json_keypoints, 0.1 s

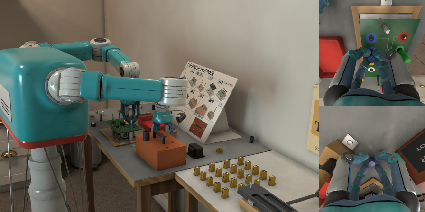R 447 -164 19, 0 0 -100, -100 9 0, 24, tips 0 -19 123, 18 0 123, 0 18 123, -20 0 123. L 370 -32 76, 0 1 -100, -77 -64 -1, 8, tips 0 10 122, 11 0 123, 0 -11 123, -10 0 123. Base. Camera -359 -1467 638, 50 82 -30, 86 -52 0
{"right": {"points": [446.9, -164.5, 139.2, 469.1, -166.2, 19.3, 425.5, -162.3, 19.2], "thumb": [0.0, -19.2, 123.3], "index": [17.7, 0.0, 123.3], "middle": [0.0, 18.0, 123.4], "ring": [-19.7, 0.0, 123.2]}, "left": {"points": [369.5, -32.2, 195.9, 359.1, -40.5, 75.8, 380.8, -22.6, 76.0], "thumb": [0.0, 10.2, 122.4], "index": [11.2, 0.0, 122.7], "middle": [0.0, -11.3, 122.6], "ring": [-10.3, 0.0, 122.9]}, "base": [0.0, 0.0, 0.000]}

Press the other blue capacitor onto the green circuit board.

{"right": {"points": [446.4, -164.6, 138.4, 464.4, -165.9, 18.5, 429.8, -162.9, 18.3], "thumb": [0.0, -13.7, 123.3], "index": [12.2, 0.0, 123.3], "middle": [0.0, 12.4, 123.4], "ring": [-14.6, 0.0, 123.2]}, "left": {"points": [369.6, -32.4, 191.1, 362.4, -38.2, 71.0, 377.9, -25.5, 71.2], "thumb": [0.0, -13.8, 104.4], "index": [-23.7, 0.0, 92.9], "middle": [0.0, 23.6, 92.6], "ring": [24.6, 0.0, 92.1]}}
